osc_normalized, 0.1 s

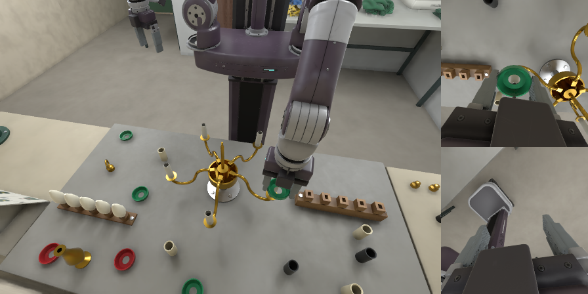R 68 -407 325, 0 1 -100, -46 -89 -1, 94. L 549 128 210, 0 0 -100, -14 -99 0, 55. Base. Camera 825 47 670, -63 -15 -76, -21 98 -3

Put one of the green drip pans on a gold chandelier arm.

[0.000, 0.000, 0.000, 0.000, 0.000, 0.000, -1.00, -0.003, -0.004, -0.003, 0.000, 0.000, 0.000, 0.04, 0.000, 0.000, 0.000]
